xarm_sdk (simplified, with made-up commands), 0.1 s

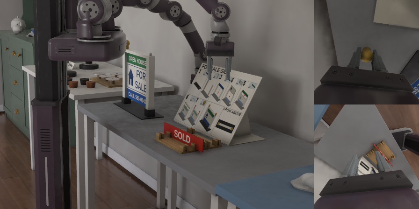R 505 -258 304, 1 0 -100, -100 0 -1, 51. L 492 422 73, 1 0 -100, -89 -45 -1, 33. Base. Camera 327 -1978 602, -2 97 -23, 100 2 2
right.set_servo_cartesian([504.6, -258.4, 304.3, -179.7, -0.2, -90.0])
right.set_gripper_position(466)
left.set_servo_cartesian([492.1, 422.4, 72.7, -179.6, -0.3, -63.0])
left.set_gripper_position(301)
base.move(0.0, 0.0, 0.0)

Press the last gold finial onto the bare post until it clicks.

right.set_servo_cartesian([504.3, -258.0, 304.5, -179.6, -0.2, -90.0])
left.set_servo_cartesian([471.4, 457.3, 116.7, -180.0, -0.3, -62.9])
left.set_gripper_position(0)
base.move(0.1, 0.2, 0.0)
